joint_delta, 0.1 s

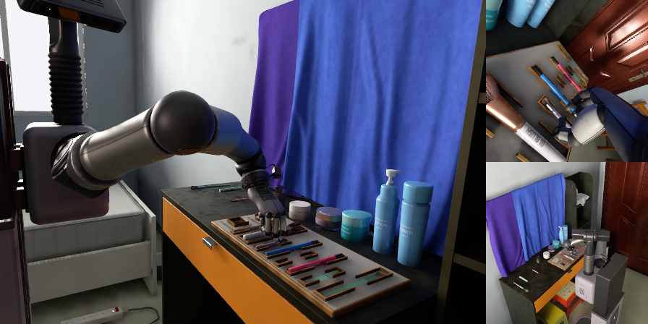R joints 143 62 33 121 -99 -101 139, 404 -321 777, 0 0 -100, -5 -100 0, 9, tips 15 25 90, 15 55 92, 5 37 62, -8 34 55. Torso joints 557. Base. Camera 6 -849 1061, 51 84 -18, 86 -51 3

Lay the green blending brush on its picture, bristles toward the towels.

R514476523525509512460501t500500500i500500500m500500500r500500500
